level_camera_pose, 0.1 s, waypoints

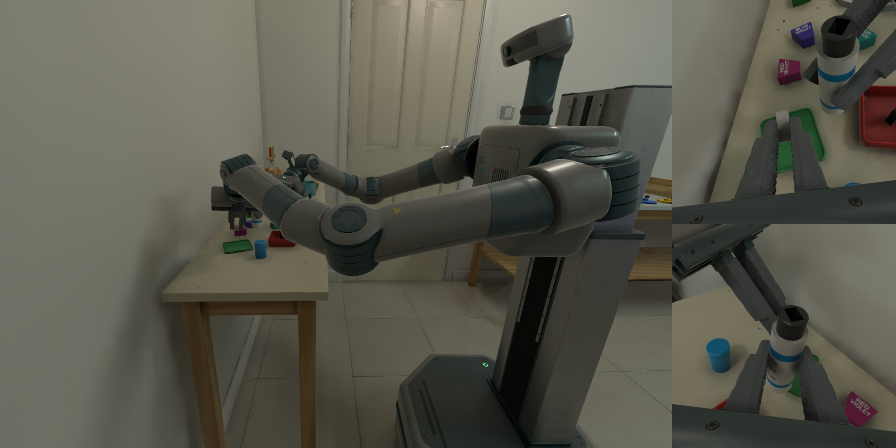R -249 270 909, -59 51 -63, -73 0 69, 31. L -293 294 860, -29 71 64, 94 10 31, 14. Base. Camera 377, 1 32 95, 100 -2 0
R438568477441551437427500569031 L427574465471571564594510531014 B500500500

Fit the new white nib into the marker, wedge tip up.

R438568477440551438428500569000 L428568464473575561596522515000
